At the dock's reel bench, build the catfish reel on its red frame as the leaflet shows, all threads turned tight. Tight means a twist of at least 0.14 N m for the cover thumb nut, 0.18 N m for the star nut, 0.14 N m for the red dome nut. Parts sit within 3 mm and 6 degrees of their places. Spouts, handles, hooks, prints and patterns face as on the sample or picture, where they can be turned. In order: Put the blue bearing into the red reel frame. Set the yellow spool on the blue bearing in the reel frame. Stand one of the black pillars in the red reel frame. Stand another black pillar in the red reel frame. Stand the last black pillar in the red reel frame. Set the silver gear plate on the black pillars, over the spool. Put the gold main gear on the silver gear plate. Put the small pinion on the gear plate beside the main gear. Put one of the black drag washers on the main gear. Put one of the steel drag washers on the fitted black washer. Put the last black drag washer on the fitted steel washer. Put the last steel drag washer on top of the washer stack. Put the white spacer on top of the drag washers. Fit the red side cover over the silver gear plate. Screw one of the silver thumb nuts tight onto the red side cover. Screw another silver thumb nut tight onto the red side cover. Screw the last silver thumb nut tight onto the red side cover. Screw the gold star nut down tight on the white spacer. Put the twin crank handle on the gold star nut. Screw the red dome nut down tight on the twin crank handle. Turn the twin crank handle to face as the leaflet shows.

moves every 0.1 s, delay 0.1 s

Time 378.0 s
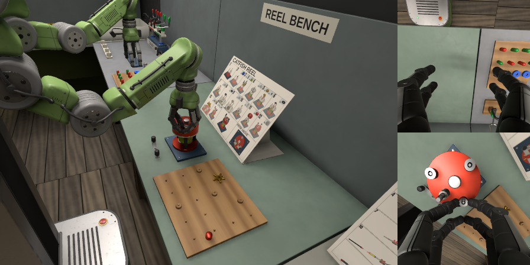C535 R495615420500600500595500467013t519485646i518515647m482507643r482493644e435581380 L427597536500600500457500590108t518562647i518438646m482438647r482562647e385560477

R507500498500453500500t500498500i500502500m500501500r500498500
R508500499500444500500
R508499501500442500500m500501500
R507499504500442500500t500501500
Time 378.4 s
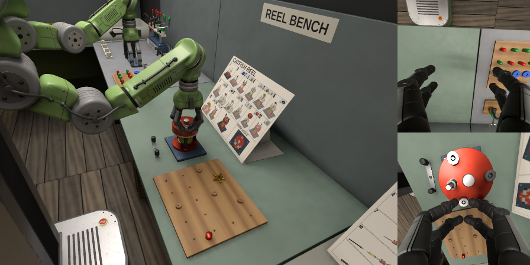C535 R498616420500600500594500534018t519483646i518517647m482508644r482491644e437579380 L427597536500600500457500590108t518562647i518438646m482438647r482562647e385560477

R506499506501442500500m500504501r500497501
R505499507501442500500m500504501
R503499507500442499500m500505501r500496501
R501499507500442499500
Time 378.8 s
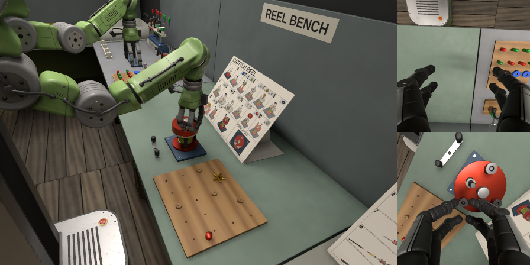C535 R501616423500600500535500594017t519484646i518517647m482511644r482489645e439575382 L427597536500600500457500590108t518562647i518438646m482438647r482562647e385560477

R499499507500446500500
R498499505500466500500
Rr500499500
R499500499
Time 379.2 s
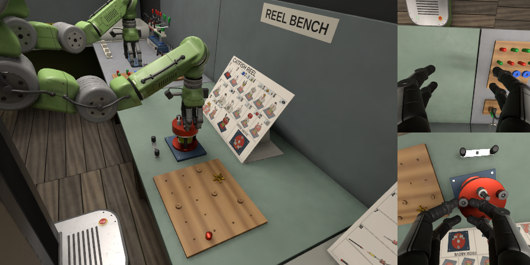C535 R501615425500600500473500596017t519484646i518517647m482513645r482487645e439572383 L427597536500600500457500590108t518562647i518438646m482438647r482562647e385560477

R499500499500500500500
Rt500499500
R500499499
Rt500503500i500497500m500501502r500500502
R499499498500502500500t500504499i500495498m500499500r500502500
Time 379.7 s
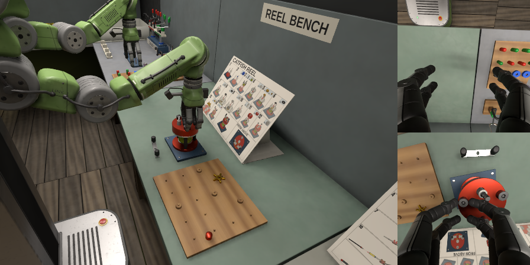C535 R501616425500600500473500596018t519483647i518517647m482513645r482486645e439572383 L427597536500600500457500590108t518562647i518438646m482438647r482562647e385560477

R499499498500508500500t500512495i500482493m500486495r500514494
R500499495501527500500t500519491i500472486m500475487r500525487
R500499491501547500500t500519491m500477488r500522488
R498499490500556500500i500475488m500484492r500516492
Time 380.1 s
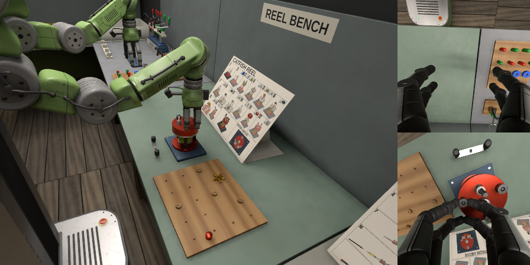C535 R501616424500600500500500600011t519486646i518514646m482506642r482495642e439573383 L427597536500600500457500590108t518562647i518438646m482438647r482562647e385560477

R496499490500558500500t500517493i500476489m500486493r500514493
R495499491500558500500t500515493i500478490m500487494r500513494
R493499492500558500500t500514494i500479491m500489495r500511495
R492499494500558500500t500513495i500480492m500490496r500510496
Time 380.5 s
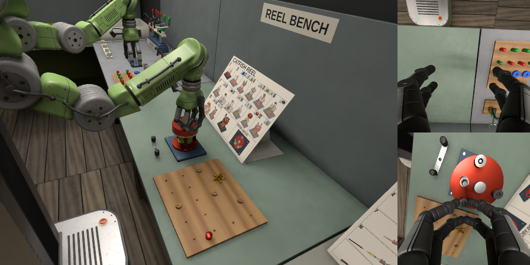C535 R500616421501600500576499565011t519486646i518514646m482506643r482495642e438577381 L427597536500600500457500590108t518562647i518438646m482438647r482562647e385560477

R491499496500558501500t500512495i500481492m500491496r500509496
R491499497500558501500t500511496i500483493m500492497r500507497
R491499499500554500500t500510496i500485494m500494498r500506498
R494499500500534500500t500509496i500487494m500496498r500504498
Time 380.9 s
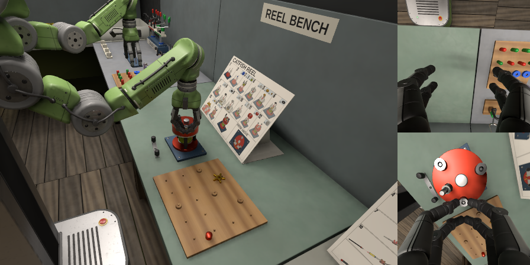C535 R496616420500600500599500485012t518486647i518514646m482506643r482494643e436581380 L427597536500600500457500590108t518562647i518438646m482438647r482562647e385560477

Rt500508497i500489496m500497499r500502499e498496498
Rt501507497i500490496m500499499r500501499
R499500498500500500500i500491497
Rt501506498m500500499r500501500
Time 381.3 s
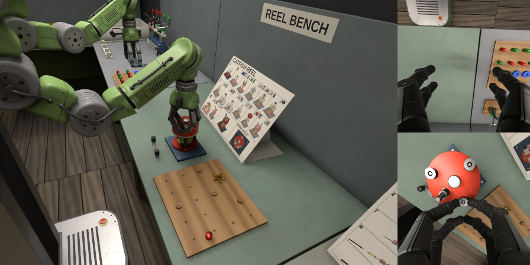C535 R495616420500600500594500466013t518485647i518514646m482507644r482493643e435580380 L427597536500600500457500590108t518562647i518438646m482438647r482562647e385560477

Rt500505498i500493498m500499500
R500499499500498500500t500502499i500498499m500499500r500501500
R501499499500493500500t500499500i500501500m500500501r500499500
R504499499500474500500t500499500i500501500m500501500
R507500499501453500500t500498500i500502500m500502500r500498500
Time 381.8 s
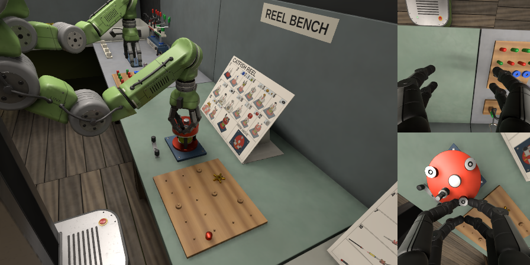C535 R495615419500600500595500470015t518484647i518515647m482508644r482493644e435580380 L427597536500600500457500590108t518562647i518438646m482438647r482562647e385560477

R508500499501444500500
R508499501500442499500
R507499503500442499500m500503501r500497501
R506499505500442500500t500501500m500505502r500495502
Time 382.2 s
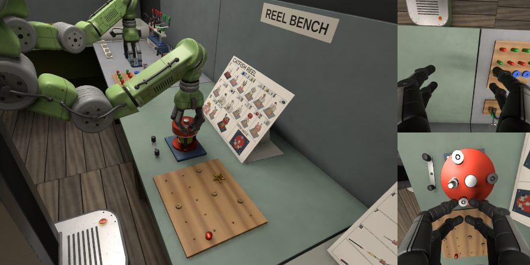C535 R499616420500600500590500544018t518483647i518517647m482509644r482491644e437577380 L427597536500600500457500590108t518562647i518438646m482438647r482562647e385560477

R504499507500442500500m500506502r500494502
R503499508500442500500r500495502
R501500508500442500500m500503501r500496501
R499499507501446499500
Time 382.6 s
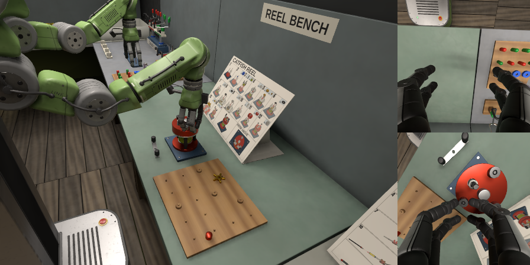C535 R501616423500600500524500597018t518483647i518517647m482515646r482486646e439573382 L427597536500600500457500590108t518562647i518438646m482438647r482562647e385560477

R498499504501466499500
R499499501500488500500m500501500
hold
hold
